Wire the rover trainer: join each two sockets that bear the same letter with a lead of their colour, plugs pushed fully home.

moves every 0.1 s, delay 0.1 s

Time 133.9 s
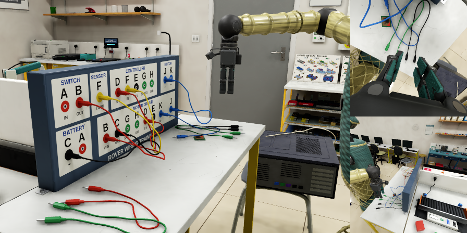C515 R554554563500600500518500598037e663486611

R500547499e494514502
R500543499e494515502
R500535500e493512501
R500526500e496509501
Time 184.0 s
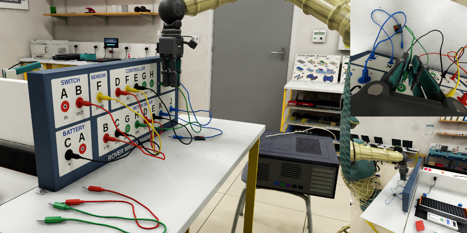C515 R500537528499600500456500410011e602448582

hold
hold
hold
R497500500
R495500501
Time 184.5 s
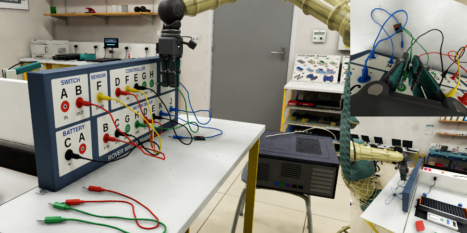C515 R500537528499600500456500410011e602448582

R493500502
R491500503
R492500503
R494500503
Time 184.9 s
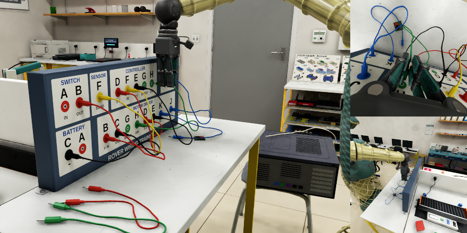C515 R496537530500600500456500410011e600448581

R496499502
R498499500500501501500
hold
hold
